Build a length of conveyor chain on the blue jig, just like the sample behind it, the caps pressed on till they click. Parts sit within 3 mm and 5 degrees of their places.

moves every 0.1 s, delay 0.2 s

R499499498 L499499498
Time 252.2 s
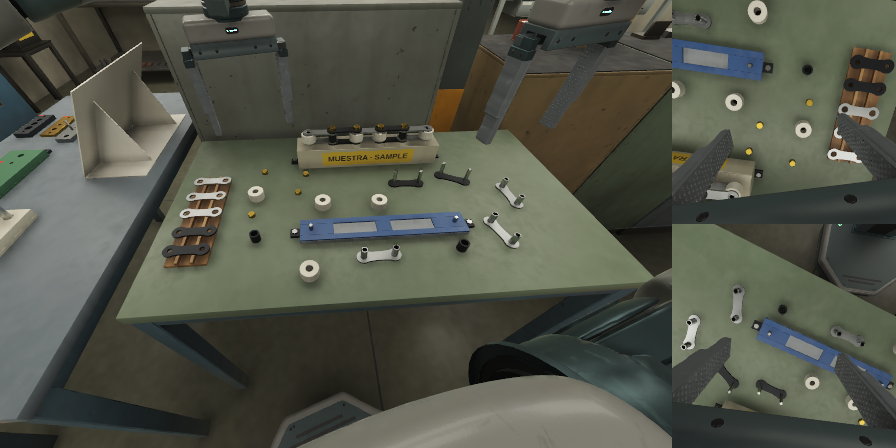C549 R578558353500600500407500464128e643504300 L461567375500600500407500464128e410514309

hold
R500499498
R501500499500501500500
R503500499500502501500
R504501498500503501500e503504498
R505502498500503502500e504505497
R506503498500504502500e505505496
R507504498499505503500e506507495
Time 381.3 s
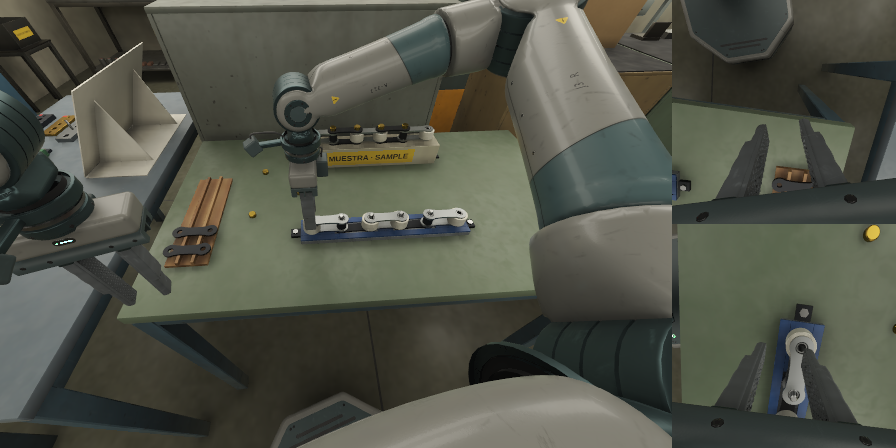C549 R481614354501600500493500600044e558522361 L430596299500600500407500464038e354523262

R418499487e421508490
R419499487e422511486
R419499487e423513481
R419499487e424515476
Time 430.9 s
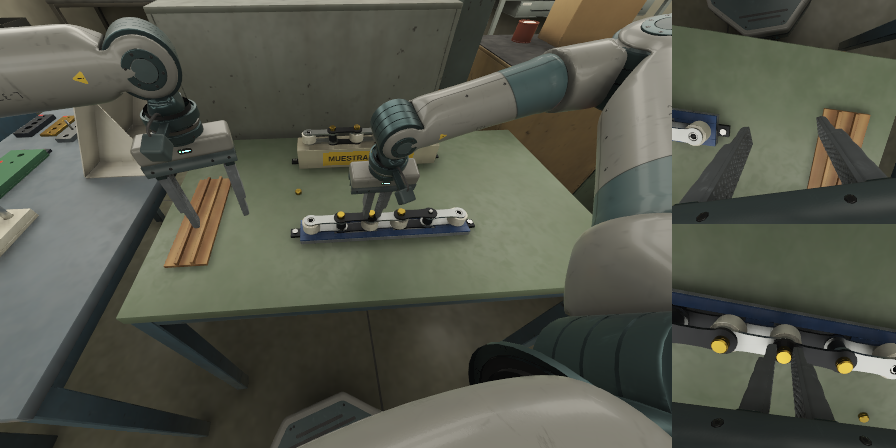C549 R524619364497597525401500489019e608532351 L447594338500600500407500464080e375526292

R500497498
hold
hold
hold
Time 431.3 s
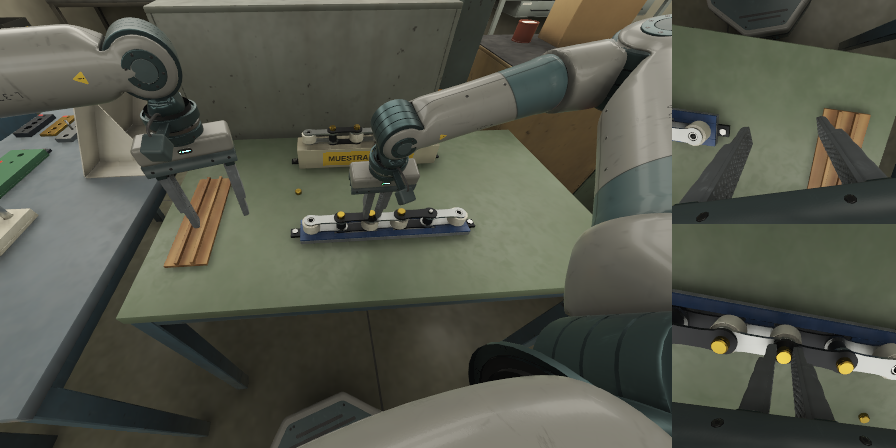C549 R525619364497597524401500489019e608532350 L447594338500600500407500464080e375526292

R499496498500500499511
hold
hold
hold
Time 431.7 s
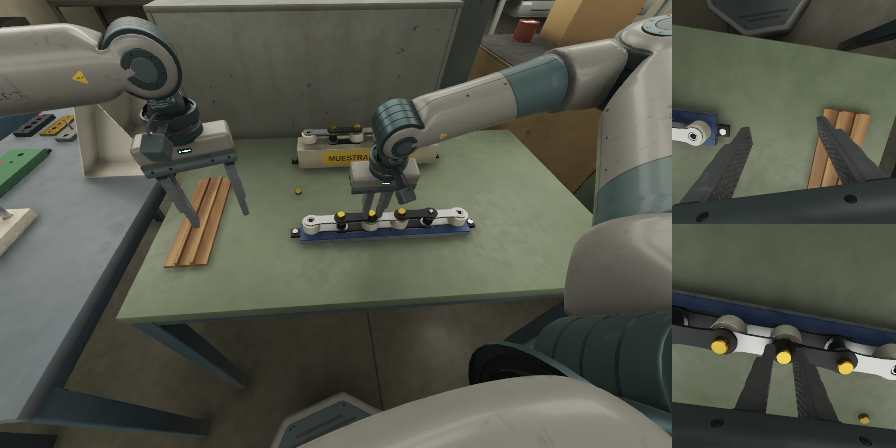C549 R524619364497597524401500489030e608532350 L447594338500600500407500464080e375526292

R500497499
R500491499
R495484503
R482481512499500500500e483487506
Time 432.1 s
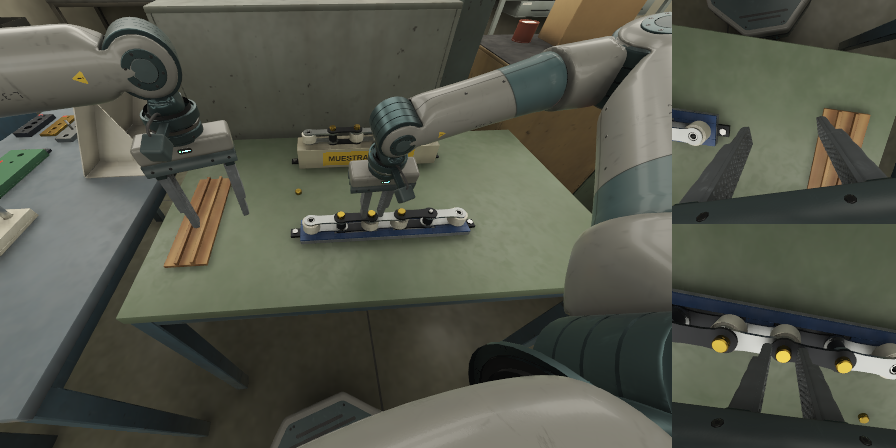C549 R524618364498597524401500489030e608531350 L447594338500600500407500464080e375526292

R466483523497500500500e466486514
R451489533494500499500e449489521
R441494540492500499503e438495524
R436497543491500499500e432501524
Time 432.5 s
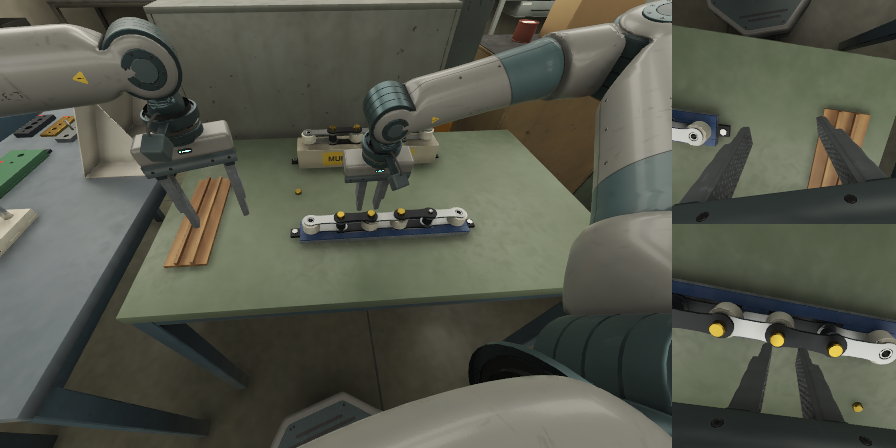C549 R518613369498598522401500489030e599527354 L447594338500600500407500464080e375526292

R435497544491500500500e429507522
R435498544491500500500e426510519
R437499543491500500505e424513515
R441502540493500500500 L500499498
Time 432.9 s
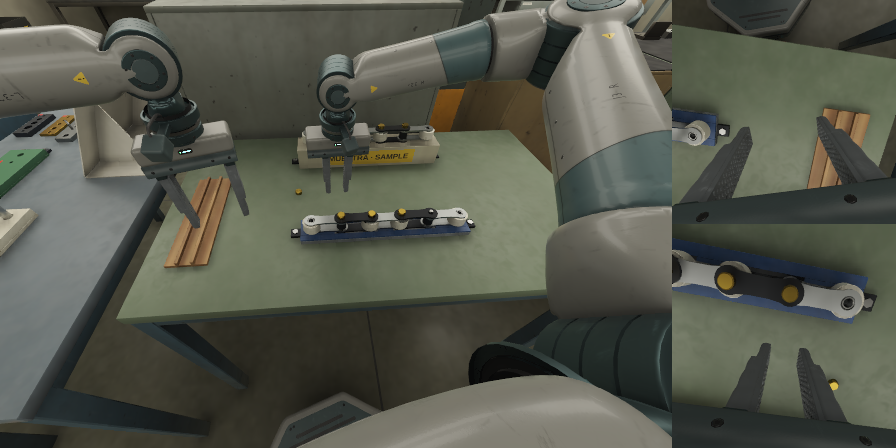C549 R495612385500600509401501489033e576528361 L447594338500600500407500464080e376526292

R448505535495500500500
R461509527497500500500
R474511517
R487509509
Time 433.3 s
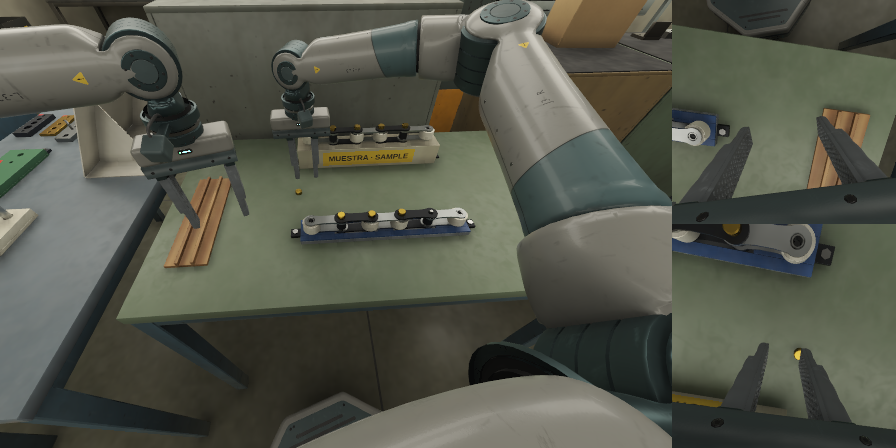C549 R477613397501600500401501489038e554533363 L447594338500600500407500464080e376526291

hold
hold
hold
R501499499500500500500
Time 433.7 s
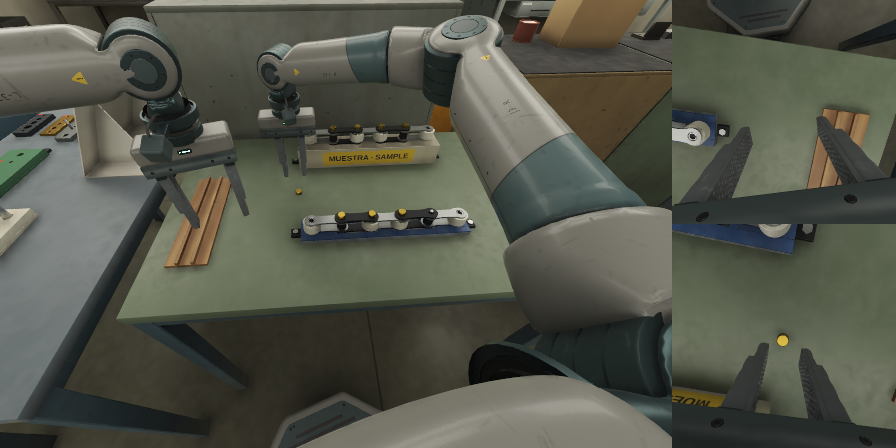C549 R474616400500600500401501489038e550535364 L447594338500600500407500464080e376526291

hold
hold
R501506500
R502516500
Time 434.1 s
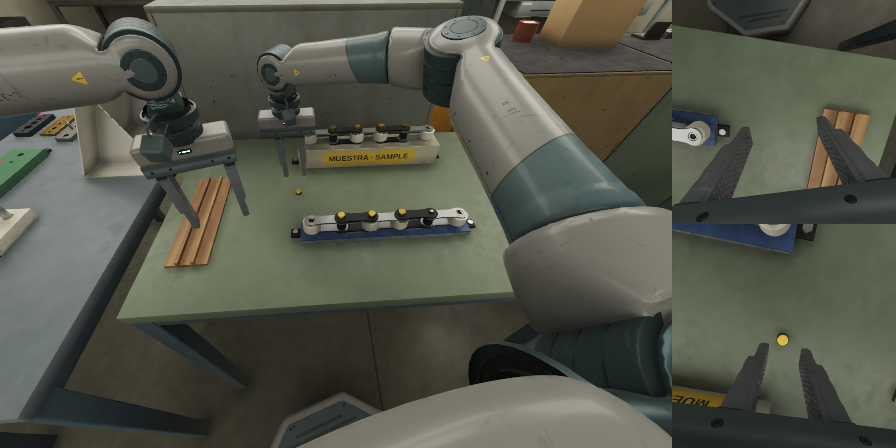C549 R474616400500600500401501489038e550535364 L447594338500600500407500464080e376526291

R502530500499500501500
R502541500
R501542500
R501535499
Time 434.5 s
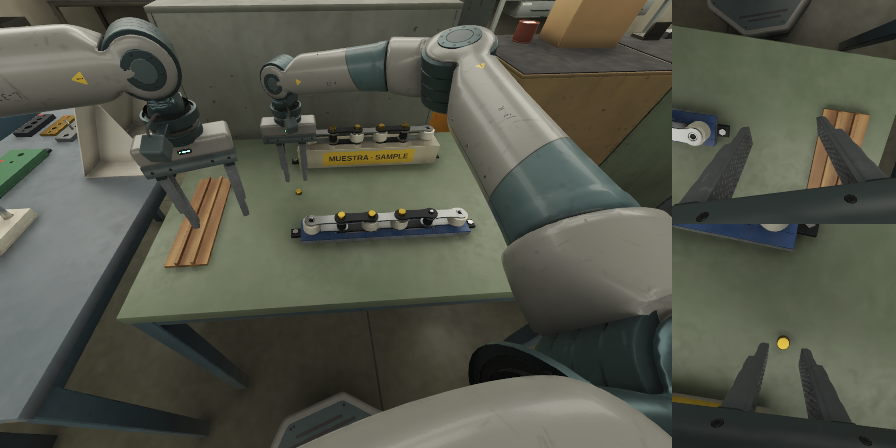C549 R474626400500600499401500489038e550540364 L447594338500600500407500464080e376526291

R500522499
R500510499501501500471
hold
hold
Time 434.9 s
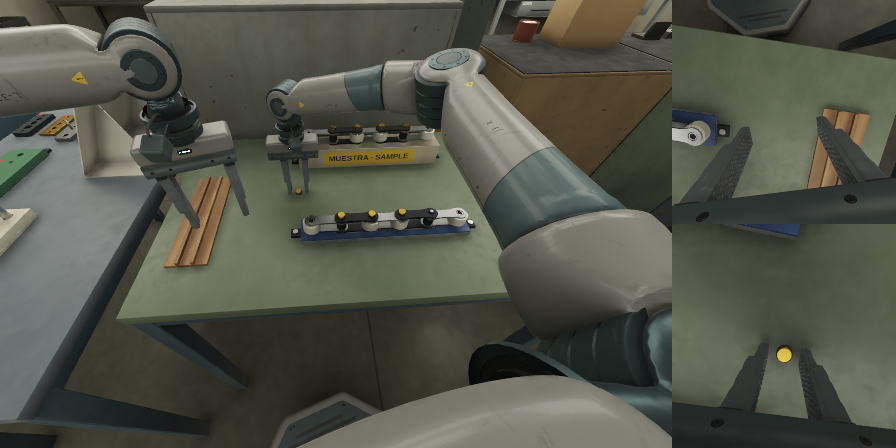C549 R474634401500600499401500489031e549546365 L447594338500600500407500464080e376526291

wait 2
R501493499
R501484499
R505469497e503482499
R511454495
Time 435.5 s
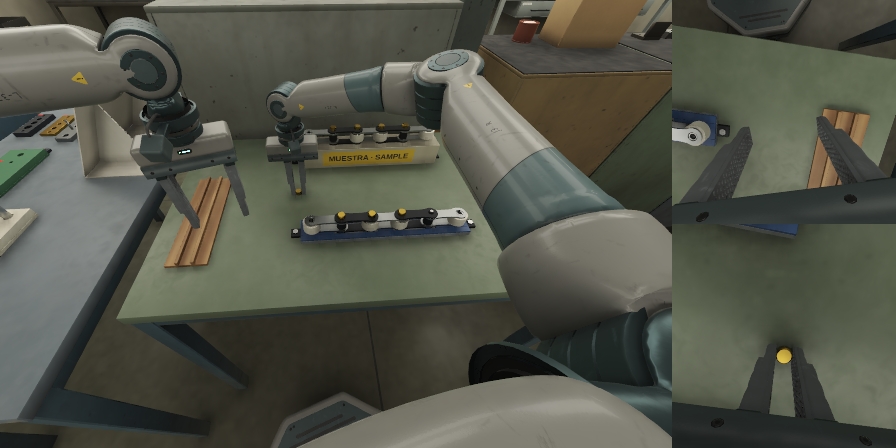C549 R474633401500600500401500490019e549545365 L447594338500600500407500464080e376526291

R527448489
R545452481
R563466475
R574481471
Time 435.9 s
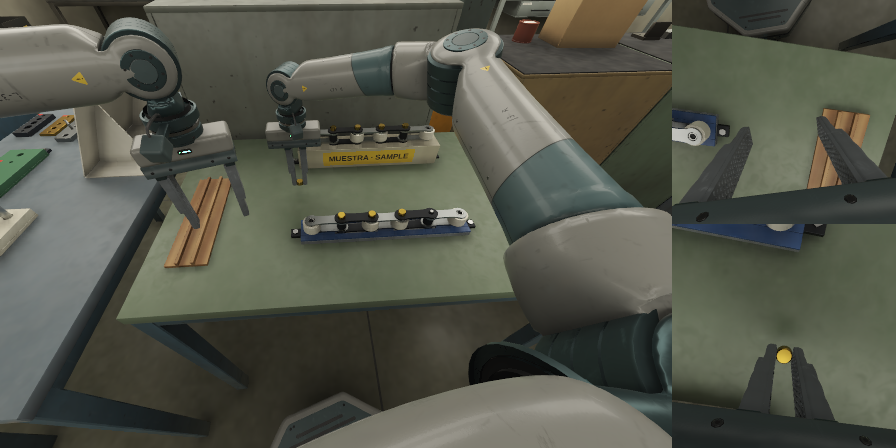C549 R479619399500600500401500490019e559535364 L447594338501600500407501464080e376526291

R579493469e578493485
R580498468e577498481
R580500467e577501476
R580500467e577504471
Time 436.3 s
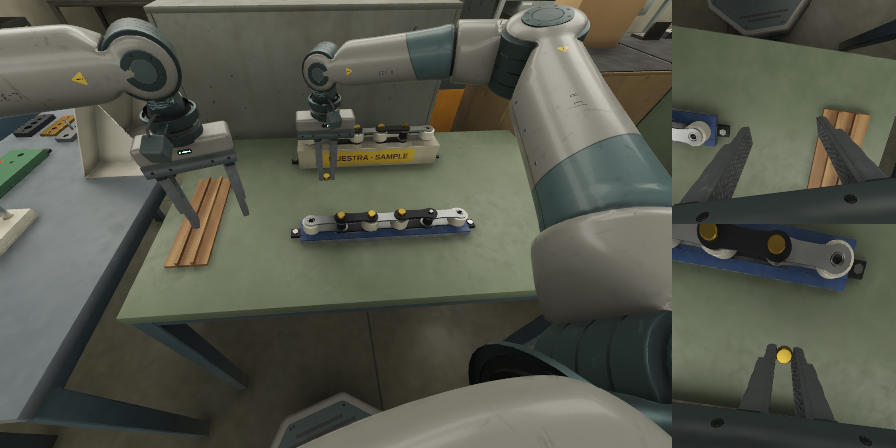C549 R503613390499600501401499490019e585531359 L447594338501600500407500464080e375526291

R581500467e576508466
R581500467e574510461
R580500467
R578501468
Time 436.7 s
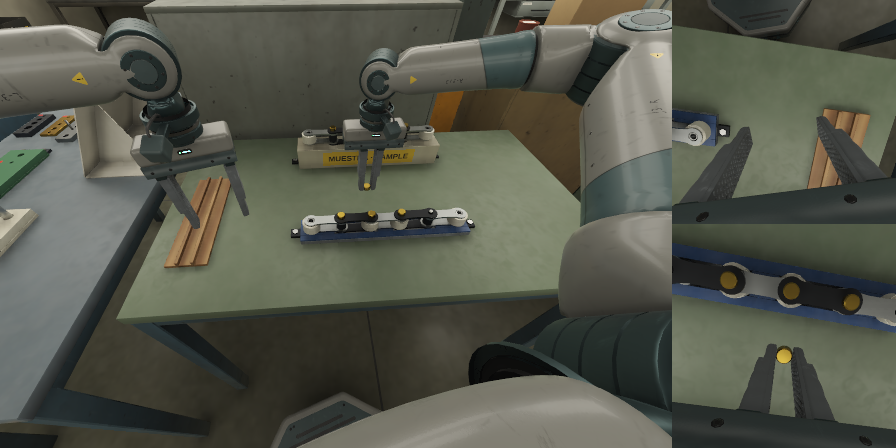C549 R532613379499600500401499490019e612533348 L447594338500600500407500464080e375526291

R569502472
R557504476
R541507482
R526509488
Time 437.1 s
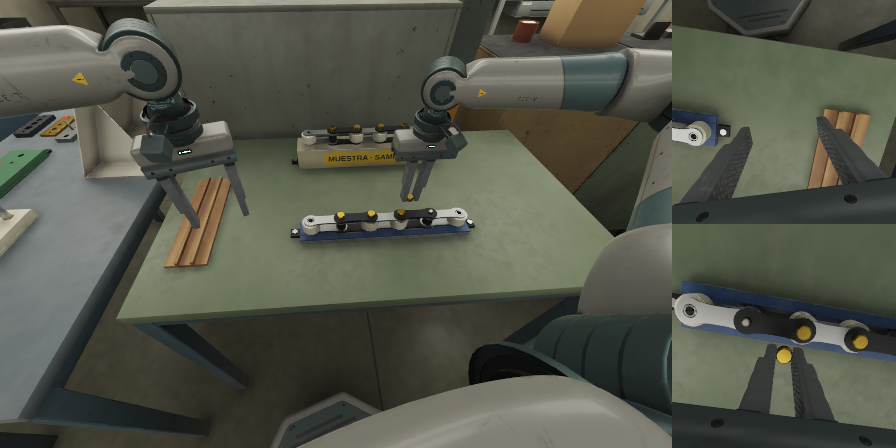C549 R553614370499600500401499490019e632539333 L447594338500600500407500464080e375526292

R514508493
R506505497
hold
hold
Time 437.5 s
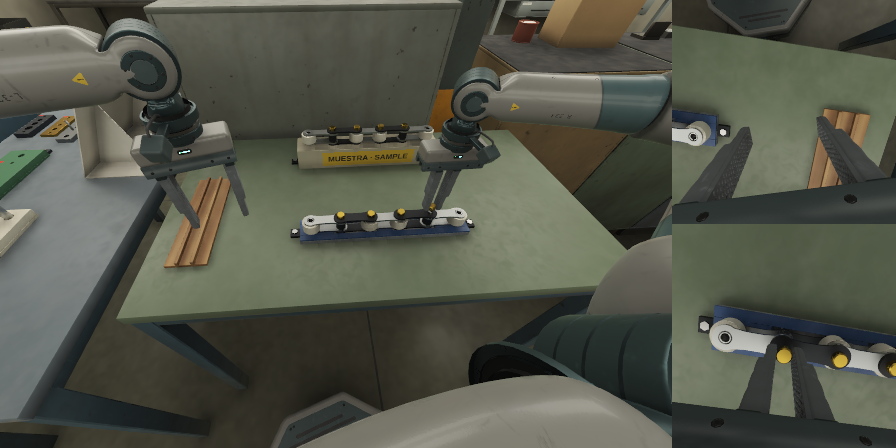C549 R562617367500600500401500490019e638542328 L447594338500600500407500464080e375526292

hold
hold
R499500499
R498501500
R498503500
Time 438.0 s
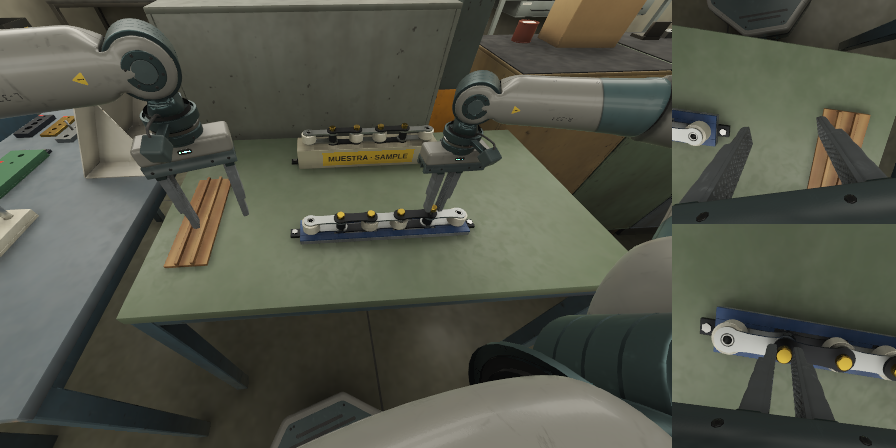C549 R563617367500600500401500490019e638542328 L447594338500600500407500464080e375526292

R498505499
R499506499
R499506499
R500506499
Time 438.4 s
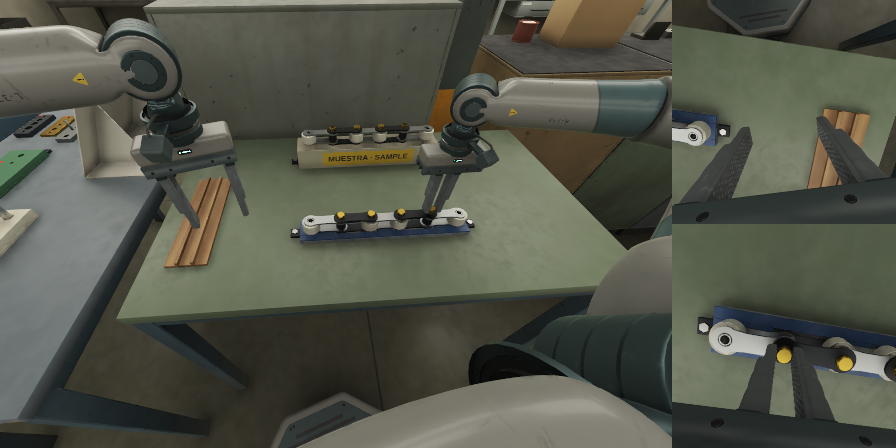C549 R562619367500600499401500490019e637543329 L447594338500600500407500464080e375526292

R500506499
hold
hold
R499502499
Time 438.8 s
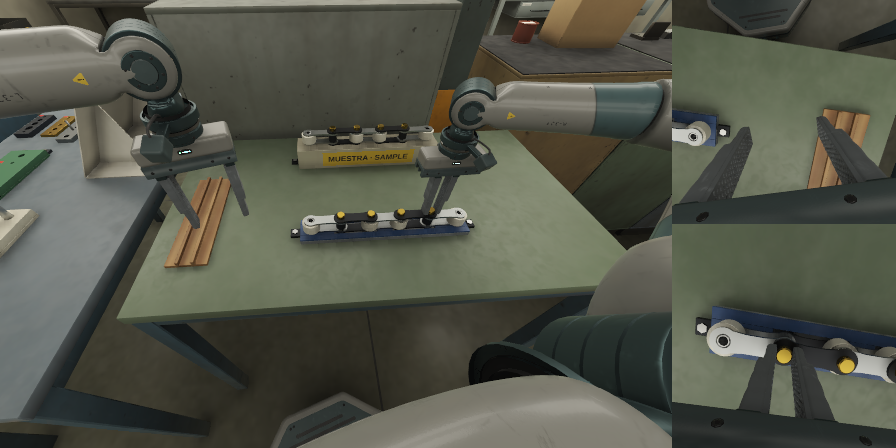C549 R562620368500600500401500490019e637543329 L447594338500600500407500464080e375526292

R499499498
R499497498
hold
hold
hold
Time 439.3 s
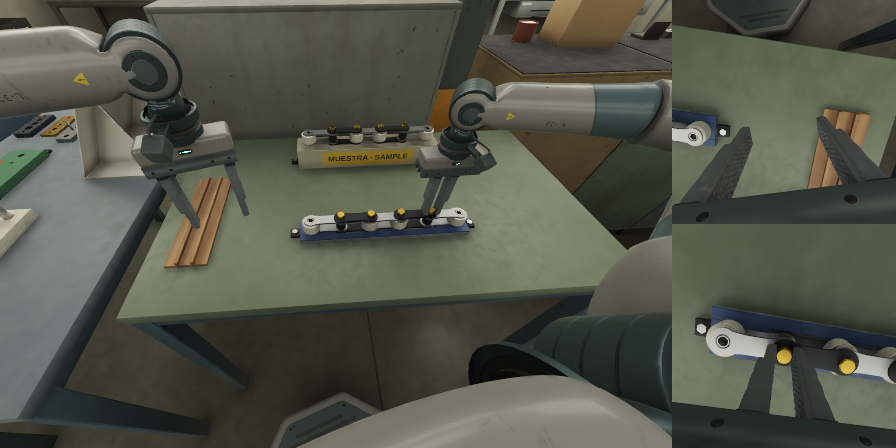C549 R562620367500600500401500490019e637543329 L447594338500600500407500464080e375526292

R499496498500499500511
hold
R500497499
hold
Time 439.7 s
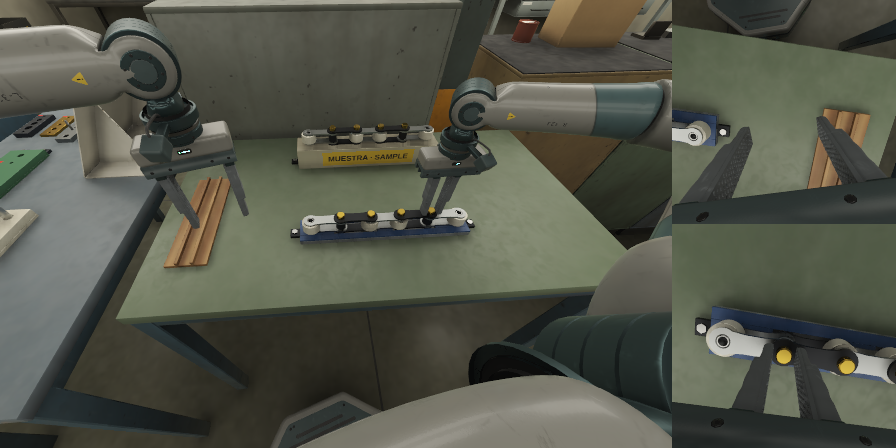C549 R562619367500600500401500489030e637543329 L447594338500600500407500464080e375526292

R500496499
R500489499e498493501
R504479504
R511470512
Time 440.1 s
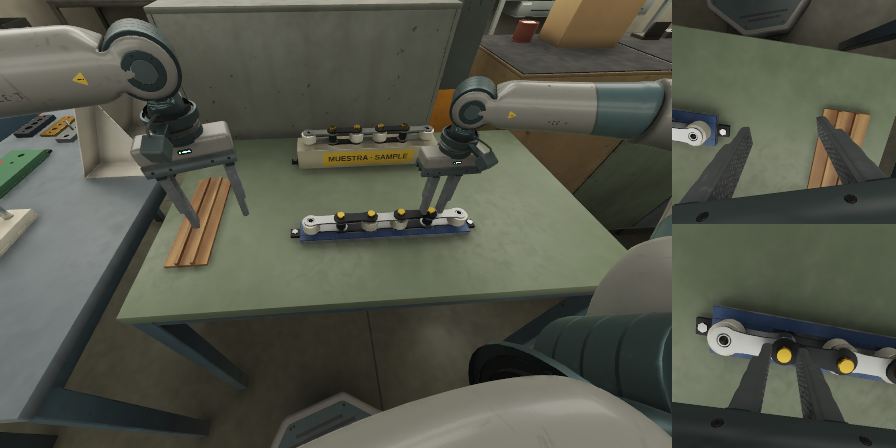C549 R562618367500600500401500489030e637542328 L447594338500600500407500464080e375526292

R522464523
R531459533
R536459538500501499540
R536461537500500499540
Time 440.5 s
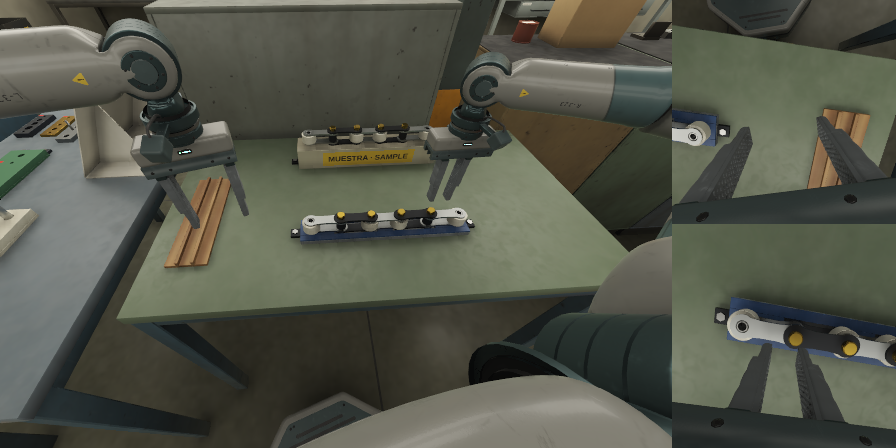C549 R568608374500600500401499489030e639540326 L447594338500600500407500464080e375526292

R531467532501500499540
R524474525501500499515
R516483516
R508490508
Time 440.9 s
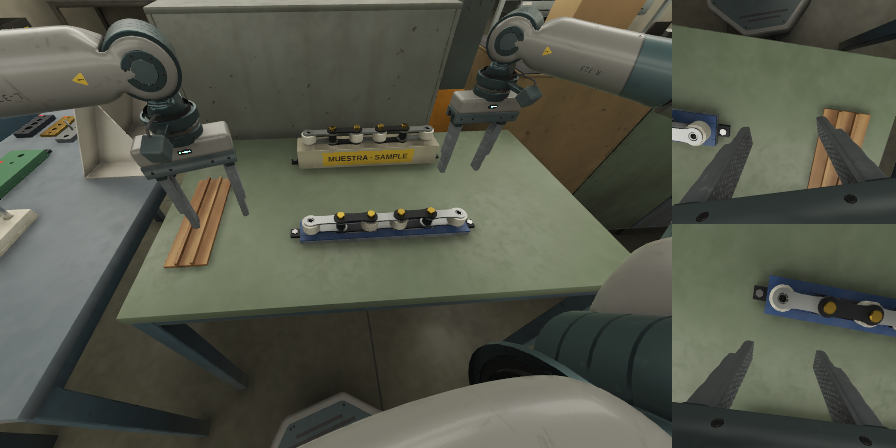C549 R579597385500600499401500489080e639538326 L447594338500600500407500464080e375526292

R503495503
hold
R500498499500500500500
hold
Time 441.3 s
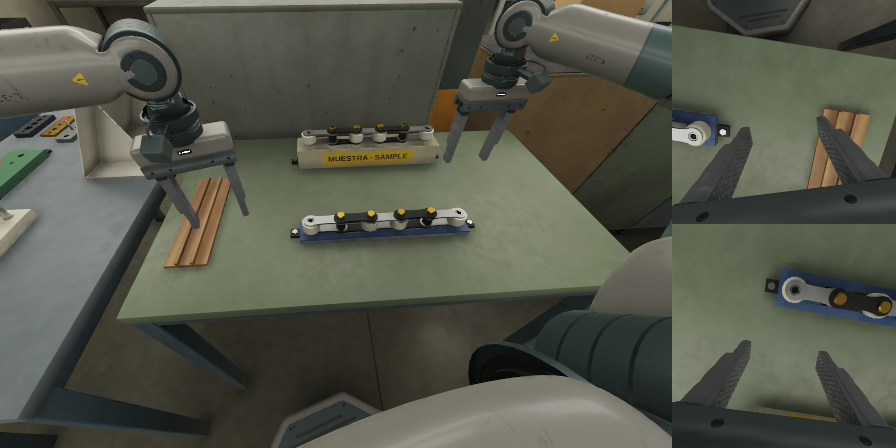C549 R581595388500600500401500489080e638538326 L447594338500600500407500464080e375526292

hold
hold
hold
hold
hold
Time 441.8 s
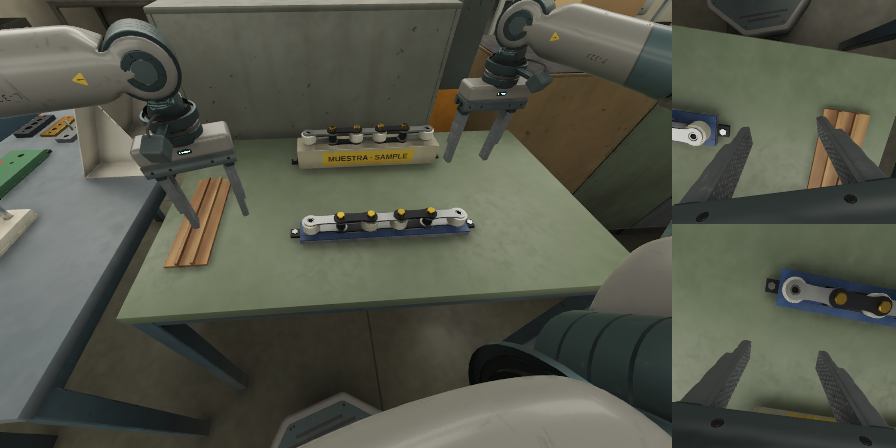C549 R581595388500600500401500489080e638538326 L447594338500600500407500464080e375526292

hold
hold
hold
hold
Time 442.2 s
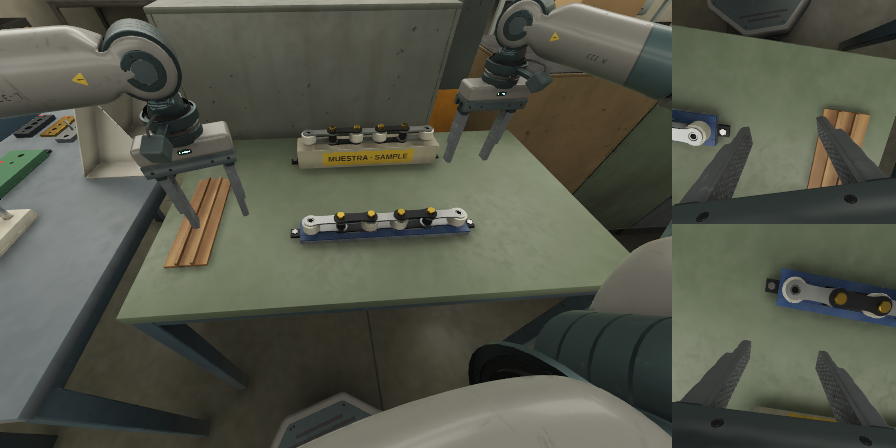C549 R581595388500600500401500489080e639538326 L447594338500600500407500464080e375526292

hold
hold
hold
hold
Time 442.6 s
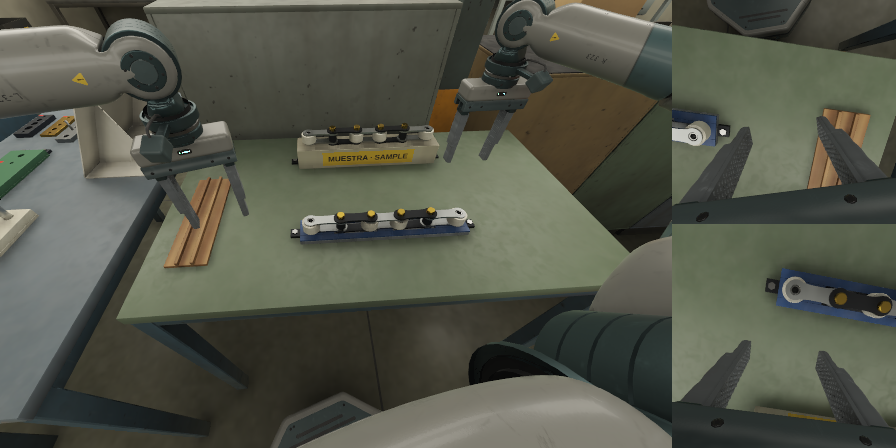C549 R581595388500600500401500489080e639538326 L447594338500600500407500464080e375526292

done
